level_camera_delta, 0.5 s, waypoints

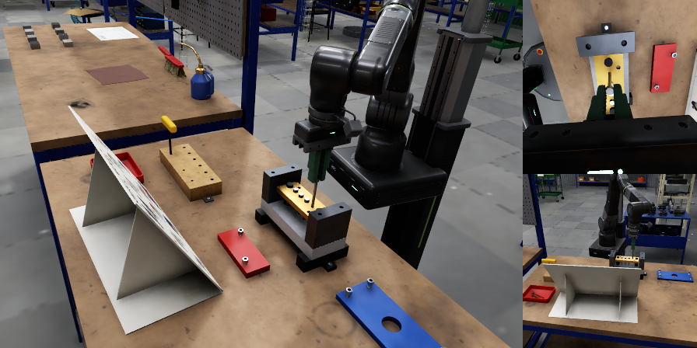R 143 436 742, 0 100 0, -86 0 -50, 10. Base. Camera 624, 3 51 86, 100 -6 0

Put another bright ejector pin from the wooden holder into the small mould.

R500558500500500500496 B500500500
